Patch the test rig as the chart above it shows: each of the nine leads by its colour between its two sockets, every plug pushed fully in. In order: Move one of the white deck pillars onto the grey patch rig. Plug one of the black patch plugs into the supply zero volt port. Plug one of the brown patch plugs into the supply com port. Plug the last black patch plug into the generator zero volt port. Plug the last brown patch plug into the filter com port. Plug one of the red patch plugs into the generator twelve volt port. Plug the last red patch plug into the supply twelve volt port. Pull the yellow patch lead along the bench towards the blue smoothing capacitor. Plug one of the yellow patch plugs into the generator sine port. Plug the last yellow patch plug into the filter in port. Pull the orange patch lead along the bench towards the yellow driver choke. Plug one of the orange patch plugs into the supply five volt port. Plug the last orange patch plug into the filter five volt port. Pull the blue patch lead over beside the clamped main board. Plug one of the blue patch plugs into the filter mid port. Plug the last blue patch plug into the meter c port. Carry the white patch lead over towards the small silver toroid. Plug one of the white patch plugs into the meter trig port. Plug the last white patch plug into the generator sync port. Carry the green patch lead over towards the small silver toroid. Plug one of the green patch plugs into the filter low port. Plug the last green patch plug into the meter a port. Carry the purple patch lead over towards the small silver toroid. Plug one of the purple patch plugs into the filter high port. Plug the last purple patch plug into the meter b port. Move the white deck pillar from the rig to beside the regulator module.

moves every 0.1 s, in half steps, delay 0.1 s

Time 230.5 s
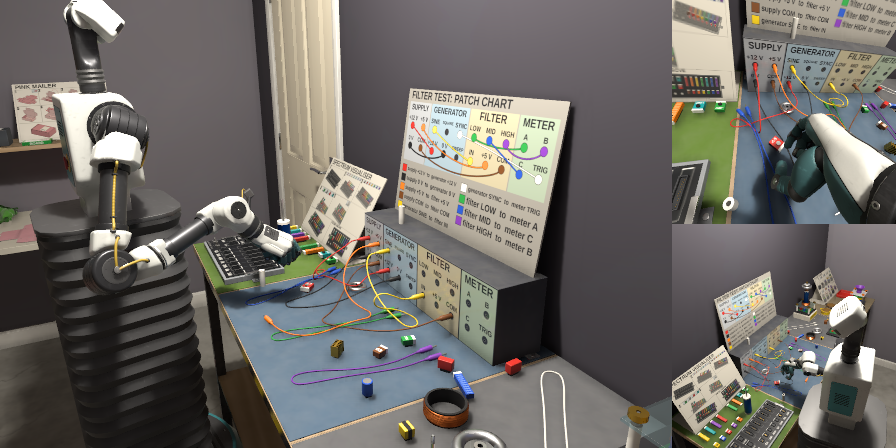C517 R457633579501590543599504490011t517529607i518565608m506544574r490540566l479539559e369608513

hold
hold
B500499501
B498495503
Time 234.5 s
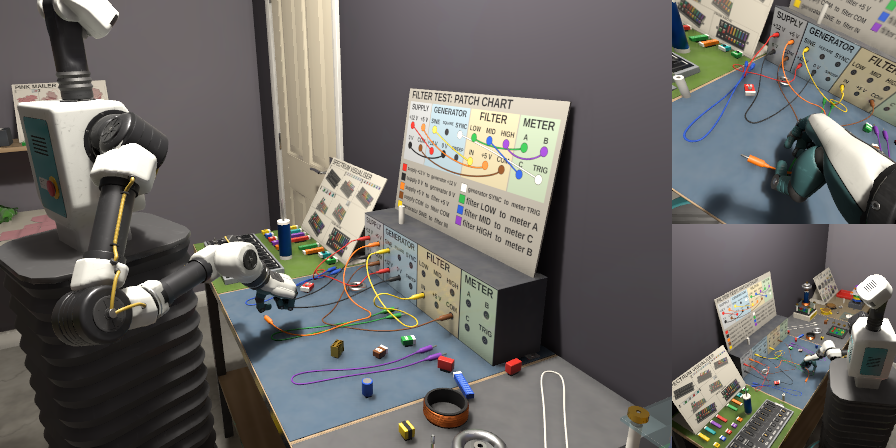C517 R455646532485595527587500549011t517529607i518565608m506544574r490540566l479539559e392598445

R497508502500498500500
hold
hold
R496506511
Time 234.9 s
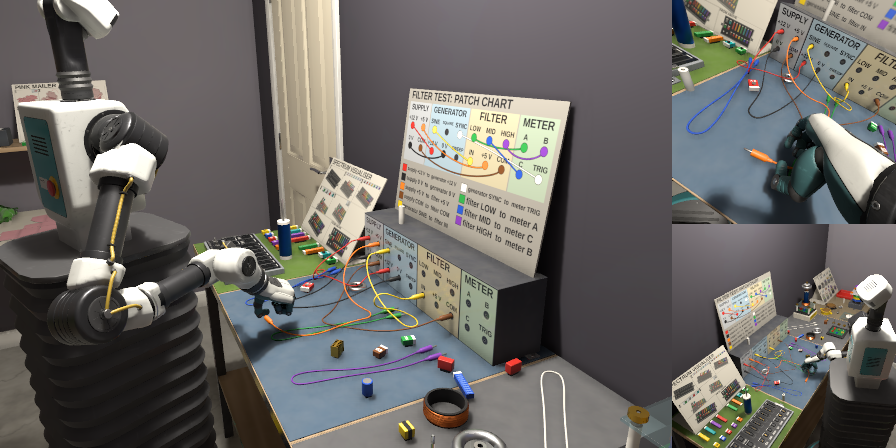C517 R455648532484595527586500551011t517529607i518565608m506544574r490540566l479539559e390598445

R489518518
R480530527
R477534532
R481534529
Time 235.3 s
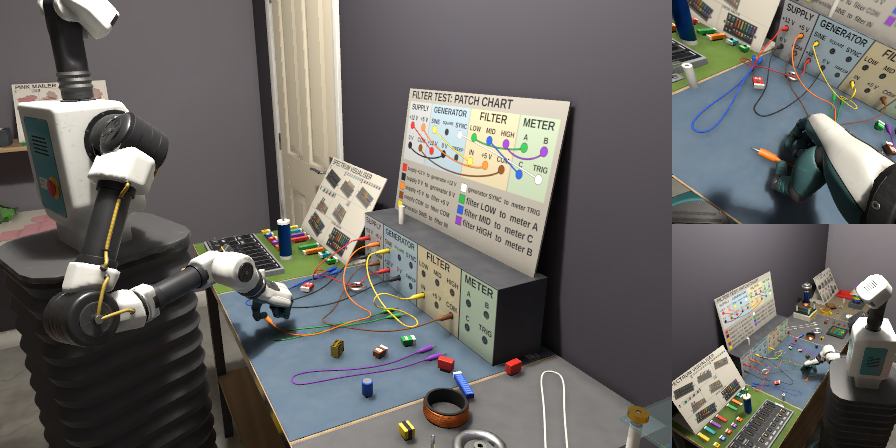C517 R452653535484595527586500551011t517529607i518565608m506544574r490540566l479539559e383603452

R490532520
R497528510
R500522503
hold
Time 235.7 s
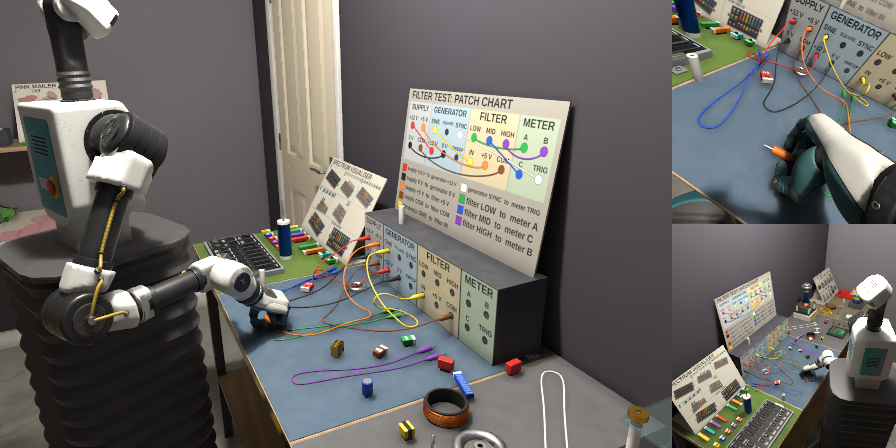C517 R450659538484595527586500551011t517529607i518565608m506544574r490540566l479539559e376607461

hold
hold
Rt499504500i500495500
R500504503
hold
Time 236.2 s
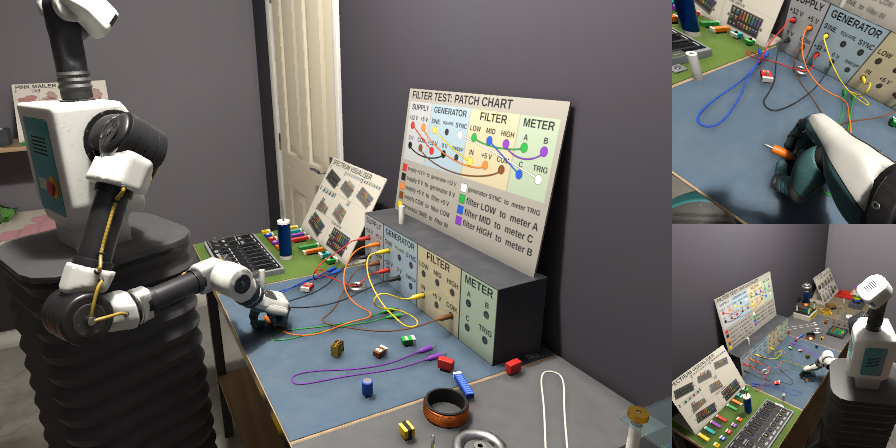C517 R450659538485595527586500551010t518529606i518564607m506544574r490540566l479539559e376607461

Rt500503501i501495501
hold
Ri501495501
Rt500499500i500500499
